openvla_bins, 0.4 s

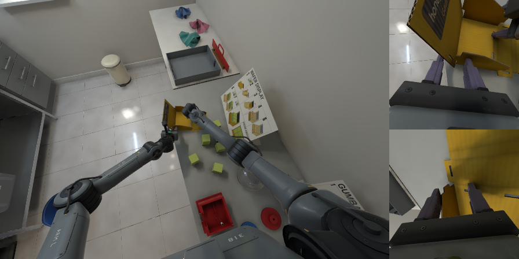R -27 -130 935, 1 -12 99, 1 99 12, 55. L -146 -1 852, -1 -37 93, 100 -2 0, 42. Base. Camera 1616, 0 -40 -92

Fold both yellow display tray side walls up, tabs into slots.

128 128 128 128 128 128 155 128 126 129 128 128 128 113 128 128 128
